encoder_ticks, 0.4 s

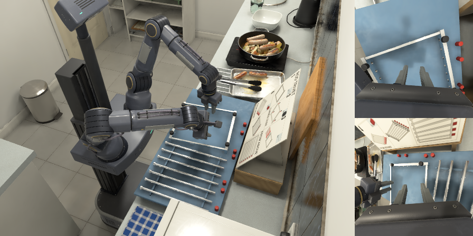R joints 7 30 34 88 -11 52 17, 519 -22 219, 19 54 -82, 20 -84 -50, 36. L joints -31 25 -21 96 -18 63 91, 466 169 146, 5 8 -100, 95 -32 2, 32. Torso joints 541. Base. Camera 744 -814 1164, -29 62 -73, 92 38 -5
2123,2385,2438,3045,1926,2644,2243,36,1695,2338,1810,3145,1847,2764,3084,32,541,0,0,2048

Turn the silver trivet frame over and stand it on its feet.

2338,2313,2570,3094,2185,2708,2079,36,1764,2524,1802,2889,1962,2833,3183,32,541,0,0,2048
